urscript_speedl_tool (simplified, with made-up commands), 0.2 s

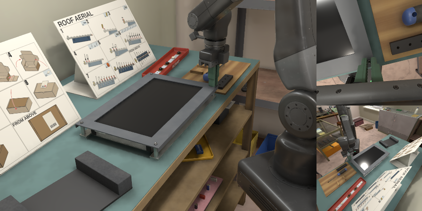R 166 491 1086, 0 100 0, 65 0 76, 7. Base. Camera 549, -2 47 88, 100 4 0

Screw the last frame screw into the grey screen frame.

speedl(in_tool([0.000, 0.000, 0.000, 0.00, 0.00, 0.02]), a=5)
rq_move(216)
set_base([0.000, 0.000, 0.00])
